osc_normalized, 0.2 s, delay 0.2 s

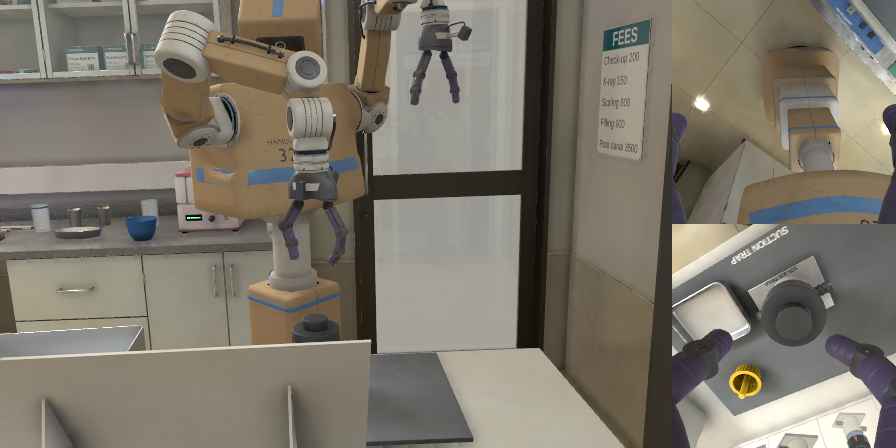R 413 -296 234, -1 1 -100, 96 27 -1, 62, tips 0 -43 146, 0 36 146. L 392 95 494, 2 0 -100, 0 -100 0, 126, tips 0 75 146, 0 -74 147. Base. Camera 1151 -974 496, -70 69 -20, 71 70 -3

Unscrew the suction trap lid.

[0.038, -0.042, -0.141, -0.008, -0.008, -0.296, -0.06, 0.000, 0.000, 0.000, 0.000, 0.000, 0.000, 0.000, 0.000, 0.000, 0.000, 0.000, 0.000, -1.00, 0.000, 0.000, 0.000, 0.000, 0.000, 0.000, 0.000, 0.000, 0.000]
